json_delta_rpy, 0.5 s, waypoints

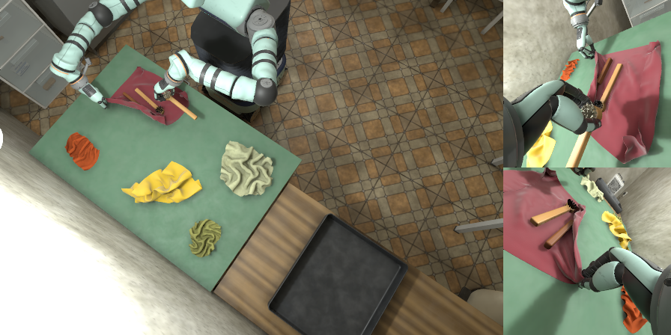R 719 -158 26, 1 -1 -100, 21 98 0, 0, tips 9 35 105, 18 38 104, 5 44 106. L 565 61 92, 0 0 -100, -84 54 0, 22, tips 13 -20 104, 18 -54 106, 3 -54 105. Base. Camera 847 667 1245, -20 -15 -97, -57 82 -1

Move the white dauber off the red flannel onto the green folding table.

{"right": {"position": {"x": 0.0, "y": 0.1, "z": 0.0}, "thumb": {"thumb_x": 8.2, "thumb_y": 35.7, "thumb_z": -20.9}, "index": {"index_x": -3.9, "index_y": -19.7, "index_z": -12.1}, "middle": {"middle_x": -0.5, "middle_y": -13.8, "middle_z": -7.4}}, "left": {"position": {"x": -7.9, "y": 87.1, "z": -12.6}, "rotation": {"roll": 0.2, "pitch": 0.1, "yaw": 2.4}, "grip": 0.09, "thumb": {"thumb_x": 2.2, "thumb_y": -18.7, "thumb_z": -5.3}, "index": {"index_x": -0.7, "index_y": 12.6, "index_z": -4.6}, "middle": {"middle_x": 0.5, "middle_y": 5.9, "middle_z": -2.2}}}
